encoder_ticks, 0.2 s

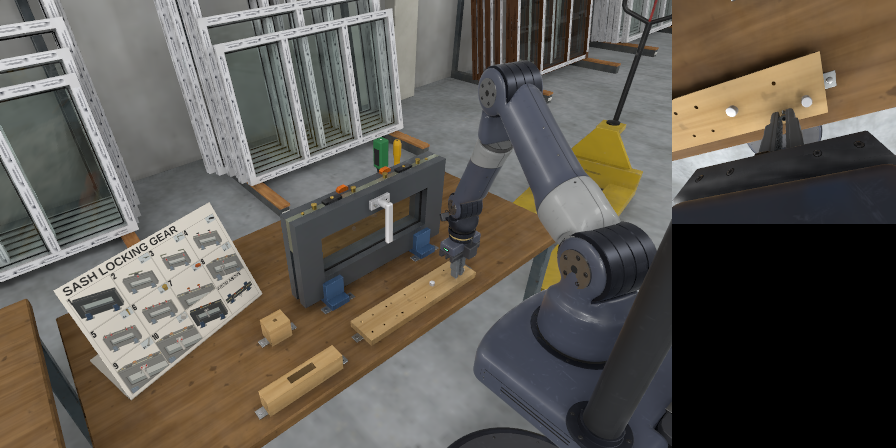R joints 20 64 94 0 23 -20, 446 -136 785, -1 0 -100, 1 -100 0, 8. Torso joints 588. Base. Camera -145 659 1629, 68 -46 -57, -59 -81 -6
2270,2773,3121,2049,2305,1819,8,588,0,0,2048

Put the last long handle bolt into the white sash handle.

2270,2736,3140,2050,2319,1818,0,588,0,0,2048
